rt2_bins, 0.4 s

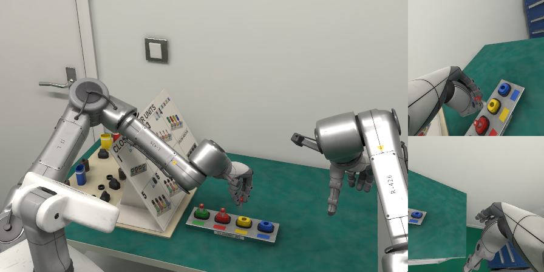R 623 -251 317, 0 0 -100, 100 0 0, 104, tips 9 -10 133, 25 112 135, 7 113 135, -11 113 131. L 671 69 113, 8 1 -100, -100 0 -8, 4, tips 17 -39 134, 26 -60 136, 7 -58 135, -11 -46 60. Base. Camera -204 -595 959, 64 59 -50, 68 -73 0

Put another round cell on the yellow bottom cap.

0 128 128 128 128 128 128 0 128 128 128 128 128 128 128 128 128 128 128 128 132 119 112 128 128 128 255 128 128 128 128 128 128 128 128 128 128 128 128 128 128 128
